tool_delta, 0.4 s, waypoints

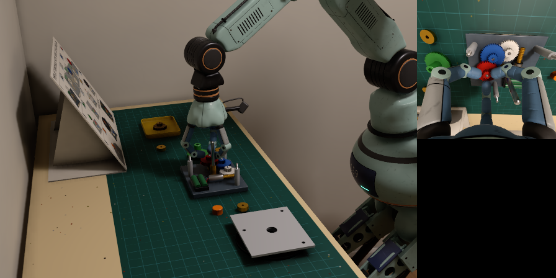R -17 572 1221, 1 100 1, -25 1 -97, 19, tips 0 -18 132, 15 8 132, -14 8 132. Base. Camera 621, -1 40 92, 100 3 0

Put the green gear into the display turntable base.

R472454484499501500507t500498500i503502501m497502501
